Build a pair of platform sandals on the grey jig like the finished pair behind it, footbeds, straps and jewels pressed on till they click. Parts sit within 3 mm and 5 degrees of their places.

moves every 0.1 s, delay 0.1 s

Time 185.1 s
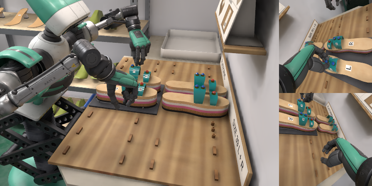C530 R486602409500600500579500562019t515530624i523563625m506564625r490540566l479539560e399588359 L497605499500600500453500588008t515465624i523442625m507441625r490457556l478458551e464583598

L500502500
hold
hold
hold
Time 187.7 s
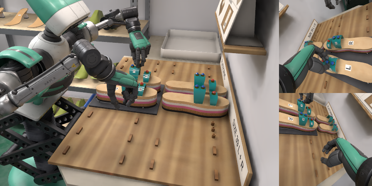C530 R486602409500600500579500562019t515530624i523563625m506564625r490540566l479539560e399588359 L497606499500600500453500588016t515469624i523438625m506437625r490457556l478458551e464583598

L506493490r500501504l500501504
L505501490r500503504l501503504
L503508494r500501505l501502505
L501510498r500501505l500500503
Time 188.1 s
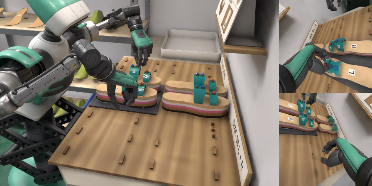C530 R486602409500600500579500562019t515530624i523563625m506564625r490540566l479539560e399588359 L500604495500600500453500588019t515470624i524436625m506436625r490460561l478460555e468582595

L500511500r500499503l500500503
L500513500t500500501r500500502
L501513500
Lt500501501
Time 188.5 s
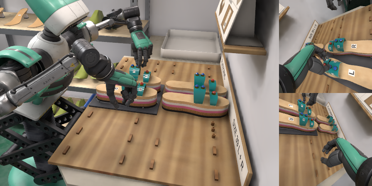C530 R486602409500600500579500562019t515530624i523563625m506564625r490540566l479539560e399588359 L499605495501600500453500588018t514469624i524436625m506436625r490460565l478461559e468582595

L501513500
Lt501502501
hold
Lt501502502
L501512500t501503502
L501506500
L501500501
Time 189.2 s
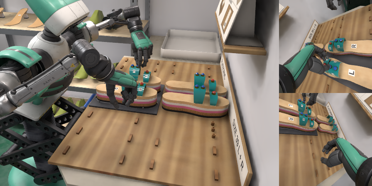C530 R486602409500600500579500562019t515530624i523563625m506564625r490540566l479539560e399588359 L499605495500600500453500588018t514469624i524436625m506436625r490460565l478461559e468582594

L502495503t502503501
L502492508t501505501i500498500m500498500e493495505
L505490518t500508499i500492500m500493500l501500501
L509491529t499512499i500487500m500487500
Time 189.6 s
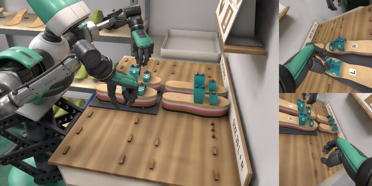C530 R487602409500600500579500562019t515530624i523563625m506564625r490540566l479539560e400588359 L500603496500600500453500588021t516472626i524436625m506436625r490460565l478461559e467582595

L513494539t499511499i500487500m500487500
L515495545
L514496547
L514496547
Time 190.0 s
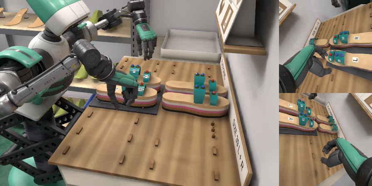C530 R486602409500600500579500562019t515530624i523563625m506564625r490540566l479539560e399588359 L505600511500600500453500588048t515484625i524422625m506422625r490460566l479461560e458584602

L514499546
L514500544
L513502538
L510504531
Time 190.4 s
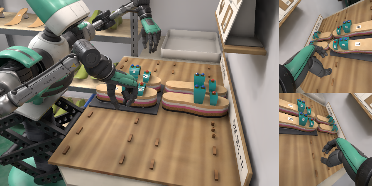C530 R486602409500600500579500562019t515530624i523563625m506564625r490540566l479539560e399588359 L511599531500600499453501588050t515485624i524421625m506421625r490460566l479461560e449587608

L506506521
L503507511
L501505504
hold
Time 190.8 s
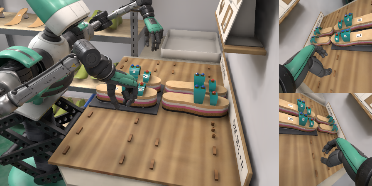C530 R486602409500600500579500562019t515530624i523563625m506564625r490540566l479539560e399588359 L514602540500600499453501588050t515485624i524421625m506421625r490460566l479461560e445588609

L500500500
hold
hold
hold
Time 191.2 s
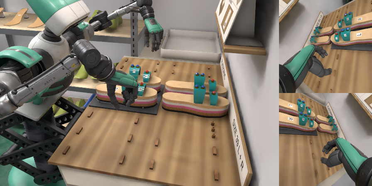C530 R486602409500600500579500562019t515530624i523563625m506564625r490540566l479539560e399588359 L514602541500600500453500588050t515485624i524421625m506421625r490460566l479461560e444588609

hold
hold
hold
hold
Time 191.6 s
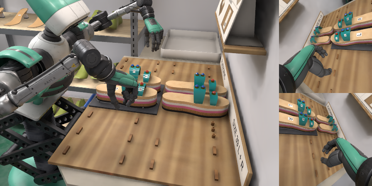C530 R486602409500600500579500562019t515530624i523563625m506564625r490540566l479539560e399588359 L514602541500600500453500588050t515485624i524421625m506421625r490460566l479461560e444588609

L500500500
done
